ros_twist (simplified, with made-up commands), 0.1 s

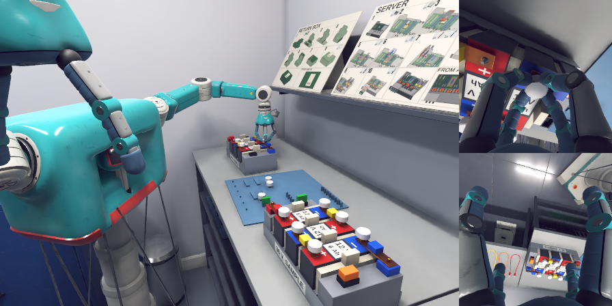R 388 -417 1275, -1 0 -100, 0 100 0, 126, tips 0 -73 123, 72 0 123, 0 72 123, -72 0 123. L 413 610 989, 0 1 -100, 98 18 1, 19, tips 0 15 122, 14 0 122, 0 -17 122, -18 0 122. Base. Camera 587 -578 1341, -27 91 -32, 96 26 -7

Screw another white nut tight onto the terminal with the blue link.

right_twist: {linear: {x: 0.000, y: 0.000, z: 0.000}, angular: {x: 0.00, y: 0.00, z: 0.00}}
right_gripper: {position: 0.126}
right_thumb: {thumb_x: 0.000, thumb_y: 0.000, thumb_z: 0.000}
right_index: {index_x: 0.000, index_y: 0.000, index_z: 0.000}
right_middle: {middle_x: 0.000, middle_y: 0.000, middle_z: 0.000}
right_ring: {ring_x: 0.000, ring_y: 0.000, ring_z: 0.000}
left_twist: {linear: {x: 0.000, y: 0.000, z: 0.000}, angular: {x: 0.03, y: 0.03, z: -2.08}}
left_gripper: {position: 0.004}
left_thumb: {thumb_x: 0.000, thumb_y: 0.000, thumb_z: 0.000}
left_index: {index_x: 0.000, index_y: 0.000, index_z: 0.000}
left_middle: {middle_x: 0.000, middle_y: 0.000, middle_z: 0.000}
left_ring: {ring_x: 0.000, ring_y: 0.000, ring_z: 0.000}
cmd_vel: {linear: {x: 0.000, y: 0.000}, angular: {z: 0.00}}
